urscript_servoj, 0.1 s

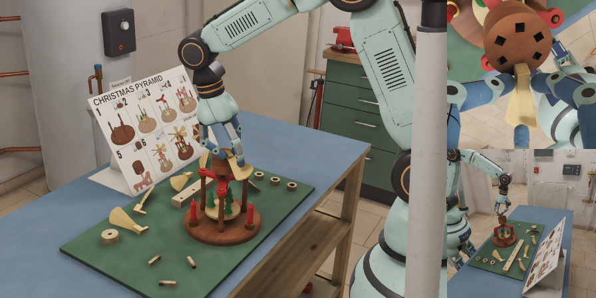R joints -11 14 102 -6 72 165, 390 52 231, -24 -12 -96, -85 -45 27, 46, tips 0 -16 145, 14 11 147, -52 30 147. Torso joints 274. Base. Camera -161 903 738, 50 -75 -44, -83 -56 2
servoj([-0.1839, 0.2489, 1.7729, -0.1084, 1.2521, 2.8878])
rq_move(172)
set_thumb([0.000, -0.016, 0.145])
set_index([0.014, 0.011, 0.147])
set_middle([-0.052, 0.030, 0.147])
set_torso([0.274])
set_base([0.000, 0.000, 0.0000])

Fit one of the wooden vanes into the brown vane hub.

rq_move(163)
set_thumb([0.000, -0.021, 0.146])
set_index([0.018, 0.012, 0.147])
set_base([0.000, 0.000, 0.0001])
